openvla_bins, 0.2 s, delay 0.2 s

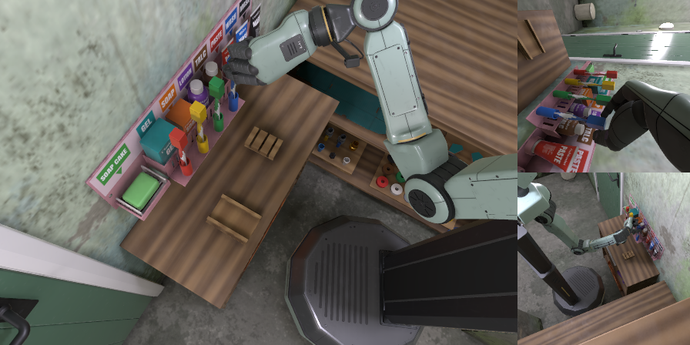R -41 -219 693, -69 -23 68, -60 71 -36, 16, tips 20 32 149, 20 81 150, 8 53 79, -13 50 72. Camera 1654, 7 -36 -93

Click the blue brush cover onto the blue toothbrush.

130 128 123 128 128 128 35 128 128 128 128 128 128 128 128 129 128 128 129
